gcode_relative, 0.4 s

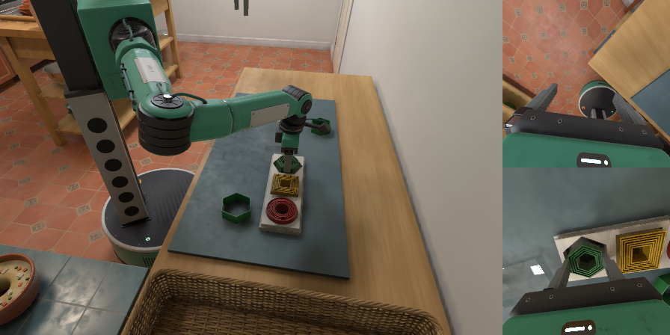R 425 -549 848, -1 0 -100, -53 -85 0, 61. L 602 292 1080, 0 0 -100, 0 -100 0, 110. Base. Camera 42 -1161 1448, 29 69 -66, 92 -39 0

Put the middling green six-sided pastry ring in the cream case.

T1 G91 G1 X0.1 Y0.0 Z-1.2 A0.0 B0.0 C0.0 S84.0
T2 G91 G1 X0.1 Y0.3 Z-0.1
